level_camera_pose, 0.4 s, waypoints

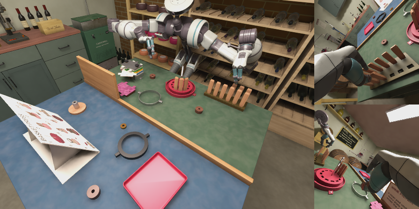R -34 465 1041, 23 70 -67, 22 -71 -67, 24, tips 21 27 153, 22 89 154, 8 54 93. L 495 505 782, 20 96 -20, 53 7 85, 9, tips 21 -38 153, 23 -78 155, 9 -55 93. Base. Camera 660, 1 67 74, 100 -1 0
R492616510523570433522429433024t500500500i500500500m500500500 L624626446520596480553507585009t500500500i500500500m500500500 B500500500

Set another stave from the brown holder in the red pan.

R492616510523570433522429433023 L623633446520596480552507585006t500497500i500502500m500500499
